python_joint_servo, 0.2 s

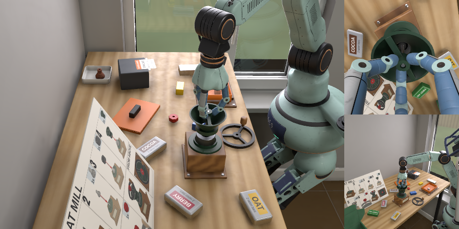R joints -33 17 80 -5 75 -79, 431 270 191, -1 0 -100, -38 92 1, 16, tips 0 -14 146, 15 9 147, -14 7 147. Torso joints 216. Base. Camera 725 1061 792, -19 -78 -59, -98 22 3
arm.servo_j([-0.573, 0.305, 1.388, -0.089, 1.309, -1.372])
arm.gripper.move(0.016)
arm.move_thumb(0.000, -0.014, 0.146)
arm.move_index(0.015, 0.009, 0.147)
arm.move_middle(-0.014, 0.007, 0.147)
torso.move(0.216)
base.move(0.000, 0.000, 0.000)

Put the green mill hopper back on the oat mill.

arm.servo_j([-0.570, 0.311, 1.432, -0.090, 1.259, -1.370])
arm.gripper.move(0.001)
arm.move_thumb(0.000, -0.002, 0.140)
arm.move_index(-0.003, 0.000, 0.137)
arm.move_middle(0.004, -0.001, 0.137)
